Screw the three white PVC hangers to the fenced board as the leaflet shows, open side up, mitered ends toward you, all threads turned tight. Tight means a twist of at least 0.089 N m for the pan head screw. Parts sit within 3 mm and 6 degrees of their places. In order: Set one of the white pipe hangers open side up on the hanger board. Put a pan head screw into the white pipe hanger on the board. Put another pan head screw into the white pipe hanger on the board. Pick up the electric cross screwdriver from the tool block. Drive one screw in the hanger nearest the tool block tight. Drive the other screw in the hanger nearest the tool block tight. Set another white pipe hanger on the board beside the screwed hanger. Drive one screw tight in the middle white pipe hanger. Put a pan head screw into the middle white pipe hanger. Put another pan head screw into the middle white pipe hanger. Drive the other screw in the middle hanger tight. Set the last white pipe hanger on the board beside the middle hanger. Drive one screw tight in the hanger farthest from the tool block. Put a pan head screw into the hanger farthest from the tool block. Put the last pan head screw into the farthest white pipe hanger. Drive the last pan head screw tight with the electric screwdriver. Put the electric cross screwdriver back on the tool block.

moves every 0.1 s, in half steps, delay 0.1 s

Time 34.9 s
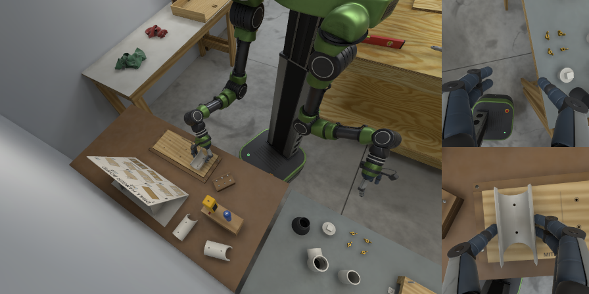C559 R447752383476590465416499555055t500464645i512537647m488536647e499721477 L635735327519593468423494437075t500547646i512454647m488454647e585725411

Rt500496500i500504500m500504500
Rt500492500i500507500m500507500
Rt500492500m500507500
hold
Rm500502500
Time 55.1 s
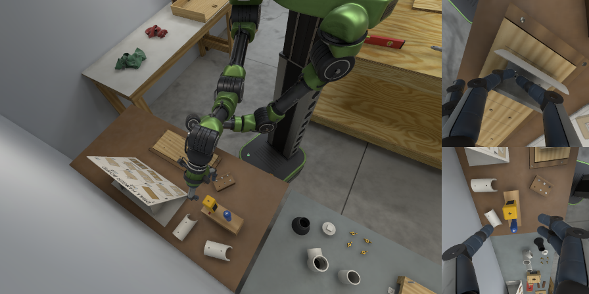C559 R465681315500600500556500583074t500454645i512545647m488545647e495656409 L446752386503600504486504401041t500509646i512490647m488411639e532709407

L500508502
hold
hold
hold
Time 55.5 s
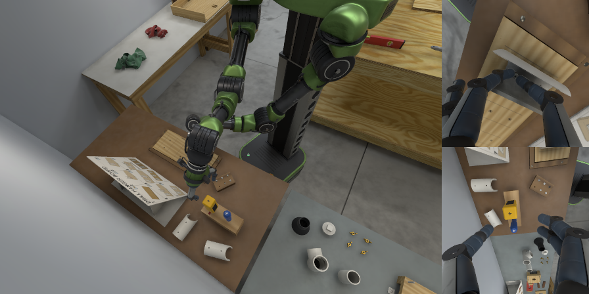C559 R465681315500600500556500583074t500454645i512545647m488545647e495656409 L446753386503600504486504401041t500509646i512490647m488411639e532709407

hold
Lt500503499i500497500
hold
Lt500503499
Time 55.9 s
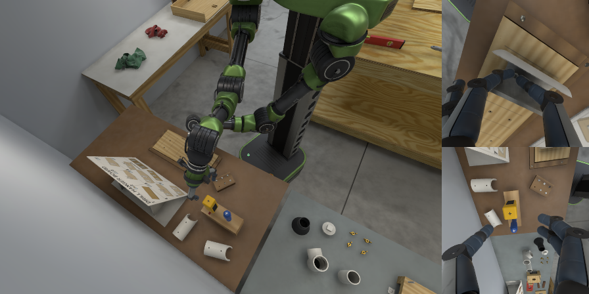C559 R465681315500600500556500583074t500454645i512545647m488545647e495656409 L446754386503600504486504401042t500510645i512490647m488411639e532709407

Lt500504500i500497500
Lt500504501i500497500
Li500497500
hold
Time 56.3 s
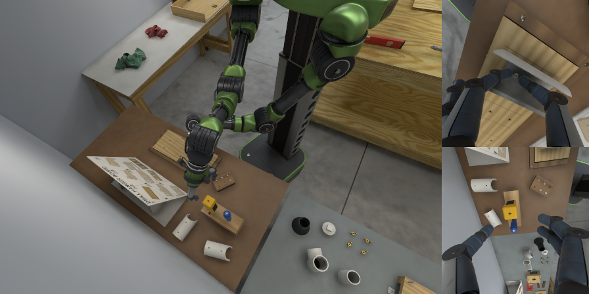C559 R465681315500600500556500583074t500454645i512545647m488545647e495656409 L446754386503600504486504401048t500514645i512487647m488411639e532709407

hold
Li500499500
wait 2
L502488500
L502474500
L502456500
L504442499
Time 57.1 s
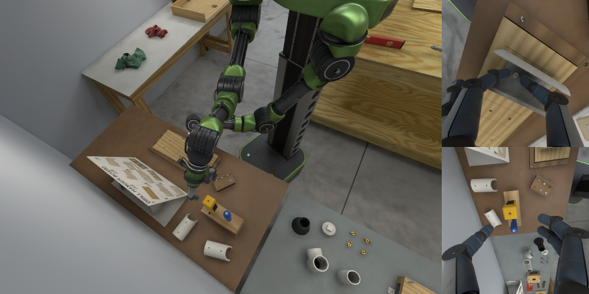C559 R465681315500600500556500583074t500454645i512545647m488545647e495656409 L446753386503600504486504401051t500516646i512484647m488411639e532709407

L523436477
L542438451498500502500
L567458420
L581480401498500502500
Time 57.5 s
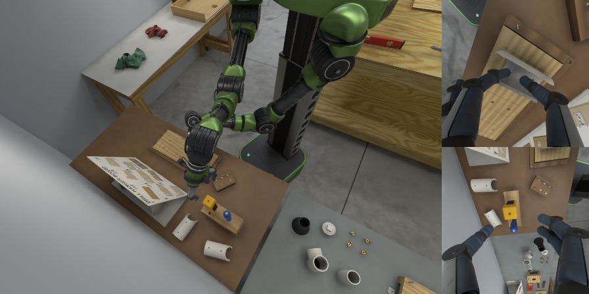C559 R465681315500600500556500583074t500454645i512545647m488545647e495656409 L447745384503600504486504401051t500516646i512484647m488411639e533709406

L591498389498500502500
L595506385496500501500
L595510383496500501500
L593510387496500501500
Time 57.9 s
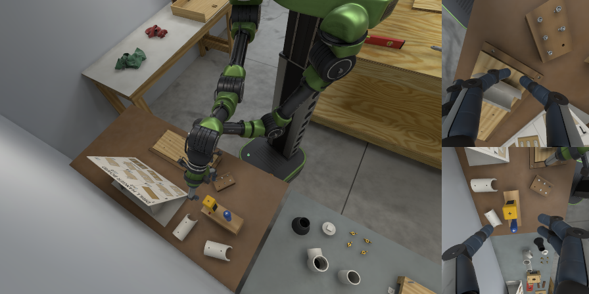C559 R465681315500600500556500583074t500454645i512545647m488545647e495656409 L460742366501600503486503401051t500516646i512484647m488411639e542714401

L581512403496500501500
L564514423
L542520451
L523524475
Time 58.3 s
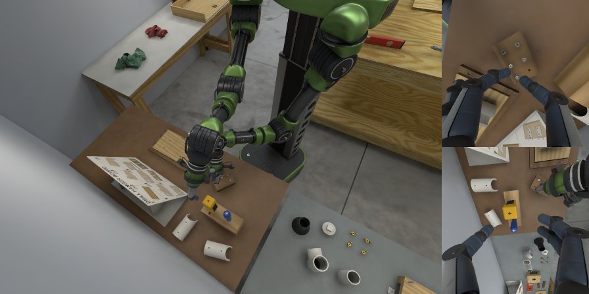C559 R465681315500600500556500583074t500454645i512545647m488545647e495656409 L473744350500600501486501401051t500516646i512484647m488411639e551717397

L511526489
L504522499
L502514500
hold
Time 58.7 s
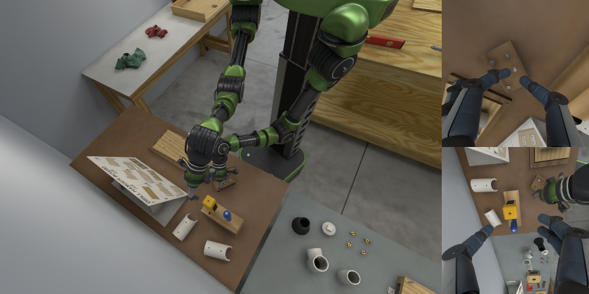C559 R465681315500600500556500583074t500454645i512545647m488545647e495656409 L476748346500600501486501401051t500516646i512484647m488411639e553718397

hold
hold
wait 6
L501510504
L501520504
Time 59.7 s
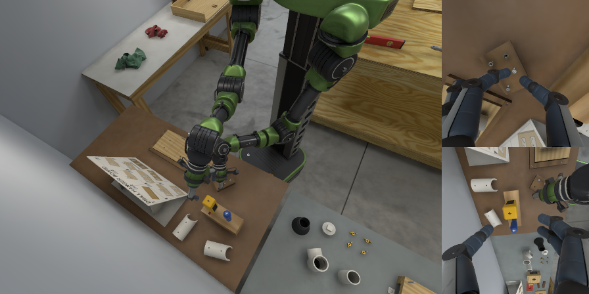C559 R465681315500600500556500583074t500454645i512545647m488545647e495656409 L476749346500600500486500401051t500516646i512484647m488411639e554719397

L501528504
L501524504
L501520504
L501514504
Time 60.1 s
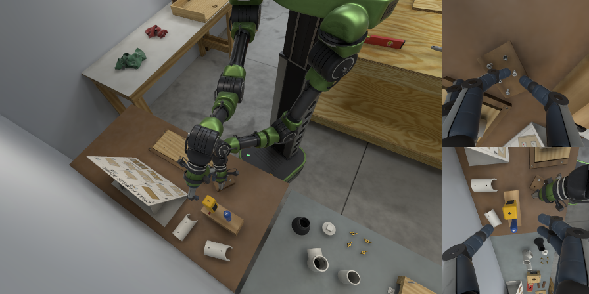C559 R465681315500600500556500583074t500454645i512545647m488545647e495656409 L476752346500600500486500401051t500516646i512484647m488411639e555719397

hold
hold
hold
hold
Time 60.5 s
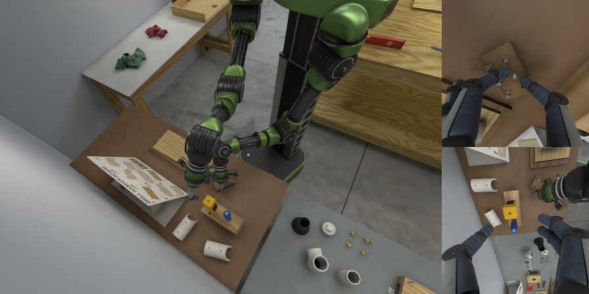C559 R465681315500600500556500583074t500454645i512545647m488545647e495656409 L476754347500600500486500401051t500516646i512484647m488411639e555719398

Lt500496501i500503501
hold
Lt500495500i500504500
Lt500496499i500505499
hold
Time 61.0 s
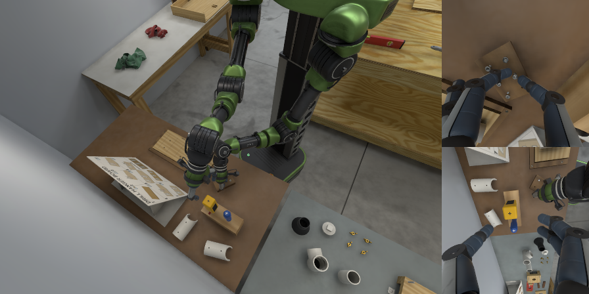C559 R465681315500600500556500583074t500454645i512545647m488545647e495656409 L476754347500600500486500401046t500512646i512486648m488411639e555719398

hold
Lt500498500i500503499
Li500504499
Lt500497499i500505498
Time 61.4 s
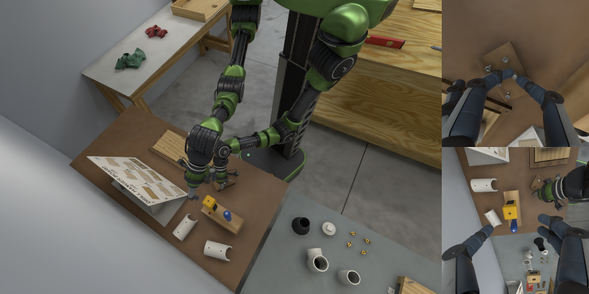C559 R465681315500600500556500583074t500454645i512545647m488545647e495656409 L476754347500600500486500401043t500510646i512489647m488411639e555719398

Li500505498
Lt500496498
Lt500496498
hold
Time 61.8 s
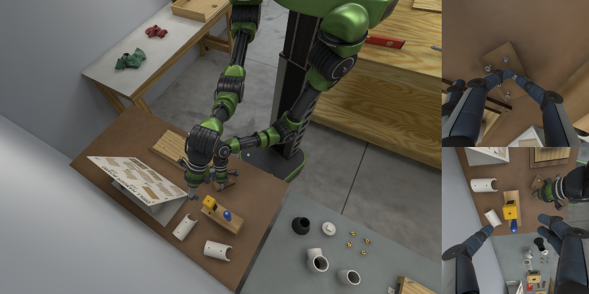C559 R465681315500600500556500583074t500454645i512545647m488545647e495656409 L476754347500600500486500401041t500509646i512490647m488411639e555719398

hold
L500488502
L498476504
L489462511
